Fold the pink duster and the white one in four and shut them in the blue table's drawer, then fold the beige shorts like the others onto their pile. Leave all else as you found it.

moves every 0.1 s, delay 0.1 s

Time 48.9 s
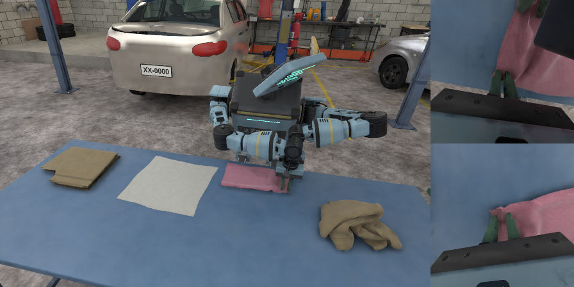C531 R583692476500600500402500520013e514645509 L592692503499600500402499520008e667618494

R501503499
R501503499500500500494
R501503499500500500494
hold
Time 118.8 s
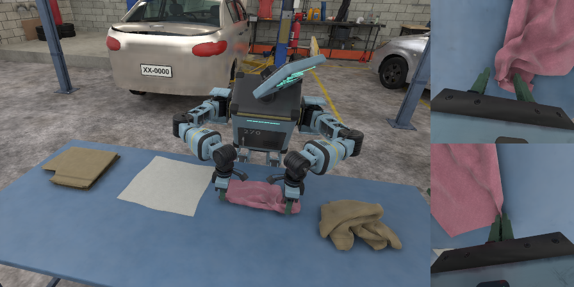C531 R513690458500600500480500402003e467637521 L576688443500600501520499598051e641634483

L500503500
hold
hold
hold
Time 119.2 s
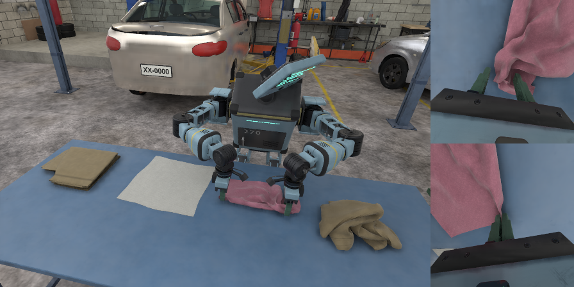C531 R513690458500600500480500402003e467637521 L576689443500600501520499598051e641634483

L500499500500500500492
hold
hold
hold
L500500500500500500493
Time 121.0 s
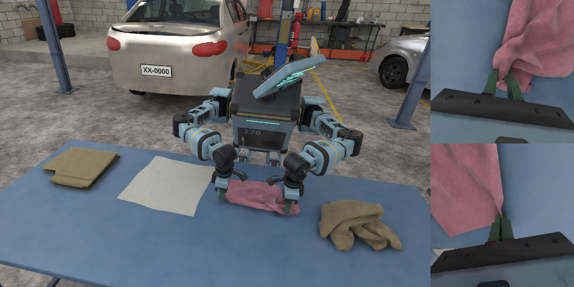C531 R513690458500600500480500402003e467637521 L576688442500600501520499598017e641634483

hold
hold
L500500500500500500496
L500500500499500500496
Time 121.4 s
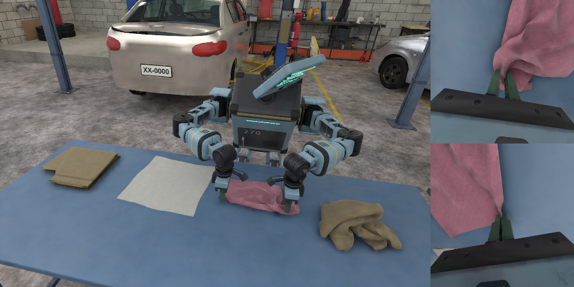C531 R513690458500600500480500402003e467637521 L576688442500600501520499598011e640634483

hold
L500500500500500500500
hold
L500500500500500500495
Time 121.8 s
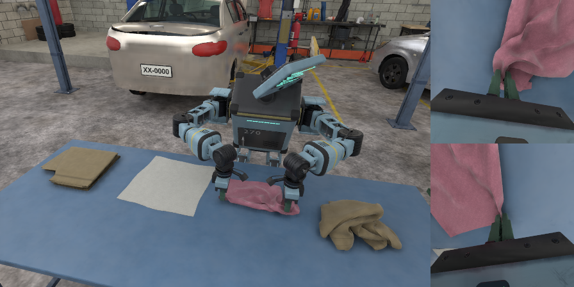C531 R513690458500600500480500402003e467637521 L576688442500600500520500598010e641634483

L500500500500500500495
hold
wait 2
L500500500500500500490
hold
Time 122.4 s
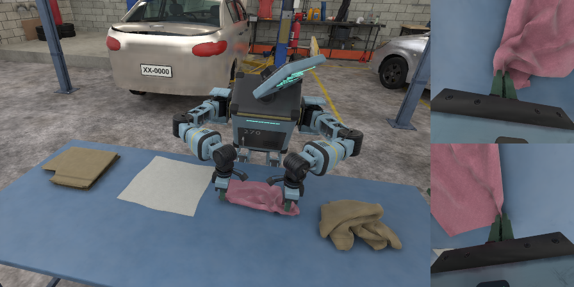C531 R513690458500600500480500402003e467637521 L576688442500600500520500598004e641634483

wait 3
R500497500 L501498501
R500494500 L501495502
R500489500 L502490502
R500485501 L503486503
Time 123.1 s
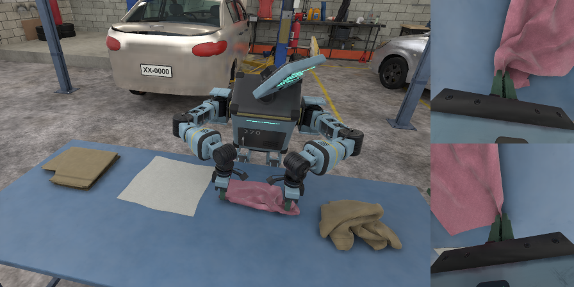C531 R513689458500600500480500402003e467636521 L576687442500600500520500598003e641633483

R501479502 L504481505
R501476504 L505477507
R501474505 L505475508
R501474505 L505476509
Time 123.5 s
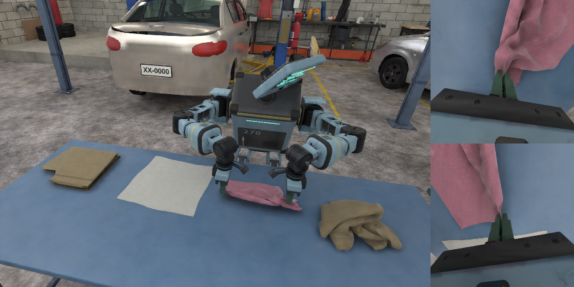C531 R513680459500600500480500402003e467632521 L577679445500600500520500598003e643630484

R502474506e501484503 L505476510
R502475507 L506477510
R502476509 L506476511
R502476510 L505477512
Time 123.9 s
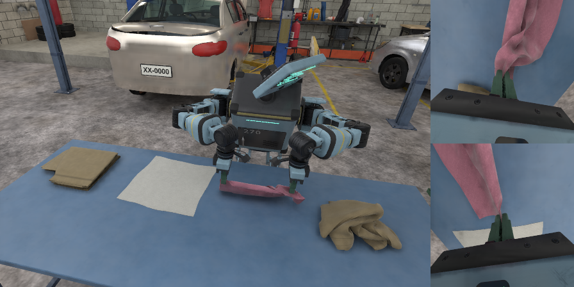C531 R514668463500600500480500402003e466625523 L580668450500600500520500598003e647624486

R502476512 L505477513e505486504
R503477514 L506478513e507486505
R503478515 L507478514e508488505
R503477516 L506478515e507488505
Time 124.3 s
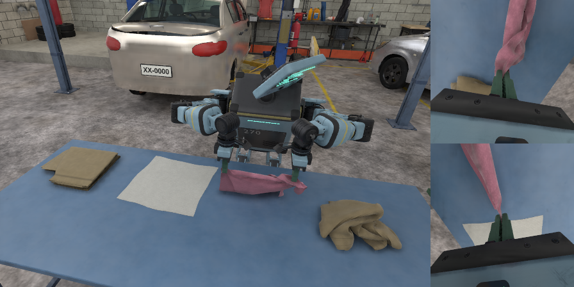C531 R515658468500600499480499402003e465620525 L582658455500600500520500598003e650619488

R503478518 L506479515
R503480518 L506480515
R502484516 L505483513
R502487513 L504487510
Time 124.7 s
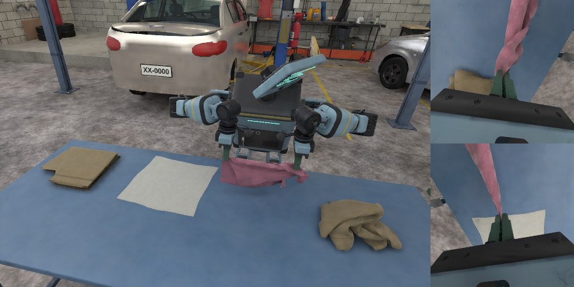C531 R515650475500600499480499402003e463617527 L584650461500600500520500598003e653615490

R502491509 L503491507
R501495506 L502495505
R500498503 L501498502
L501499500
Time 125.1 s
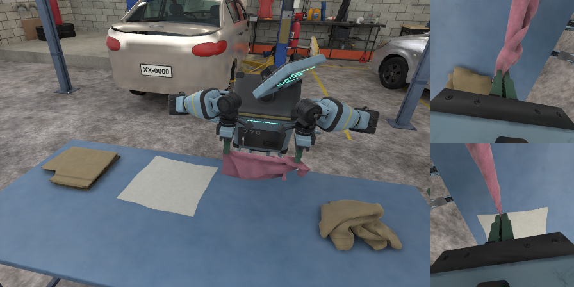C531 R516646479500600500480500402003e462615529 L585646465500600500520500598003e654613491

hold
hold
hold
hold
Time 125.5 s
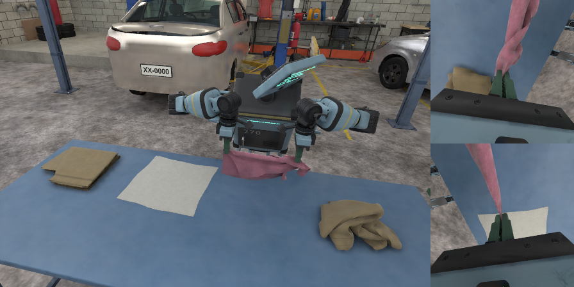C531 R516646479500600500480500402003e462615529 L585645465500600500520500598003e654613491

hold
hold
hold
hold
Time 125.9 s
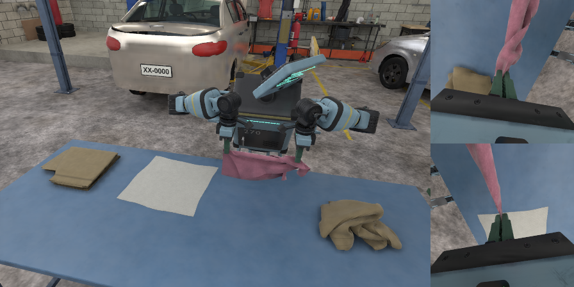C531 R516646479500600500480500402003e462615529 L585646465500600500520500598003e654613491

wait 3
R499499500 L501500500
R498499501 L502500500
R497499501 L503499499
R497499501 L504498499
R496498501 L505498498
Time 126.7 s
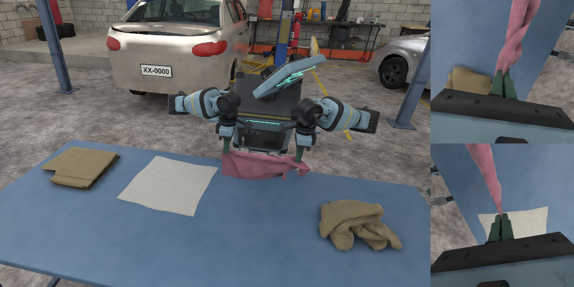C531 R515645480500600500480500402003e462615529 L585645465500600500520500598003e655613491

R495498501 L506498498
R495498501500500500500 L506499498
R495498501 L506499499
R495499501 L506499499
